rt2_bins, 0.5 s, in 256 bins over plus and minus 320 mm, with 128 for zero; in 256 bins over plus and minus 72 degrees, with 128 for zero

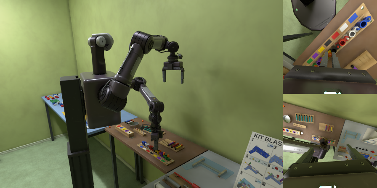R 503 -1 487, 0 0 -100, 57 -82 0, 110. L 373 -1 52, 1 0 -100, 56 83 0, 12. Base. Camera -94 -1100 741, 32 91 -26, 94 -34 -5

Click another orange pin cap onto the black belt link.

0 128 128 128 128 128 128 0 128 128 129 128 128 128 255 128 128 128
